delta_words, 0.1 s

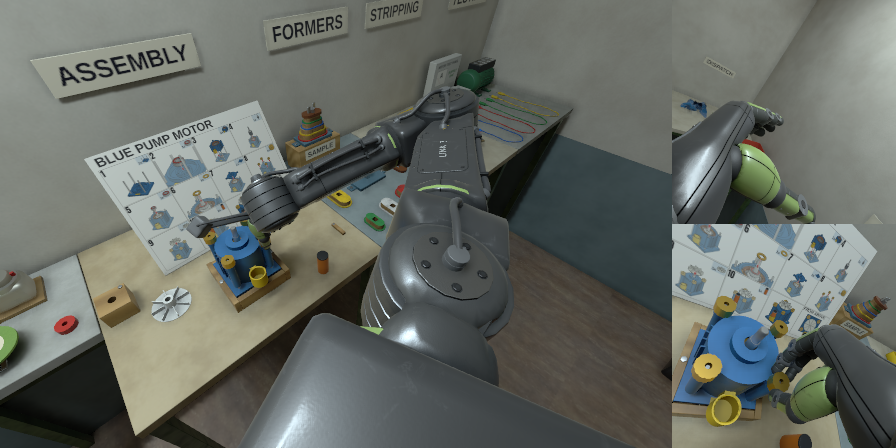R -151 460 410, -3 100 6, -38 -7 92, 15, tips 15 32 124, 25 62 125, 5 63 125, -10 43 56, -22 42 51. L -515 9 -209, -75 16 64, 66 29 70, 96, tips 15 12 123, 21 -106 124, 4 -106 125, -13 -107 122, -28 -104 102. Base. Head -65 45. Camera 1421, 0 71 70, 100 0 0

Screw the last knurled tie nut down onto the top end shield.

R down 1 away 1 cw 28 tipright 1 close 15t503526489i497484494m501486493r500500500l501499501 L left 1 down 1 B500500500
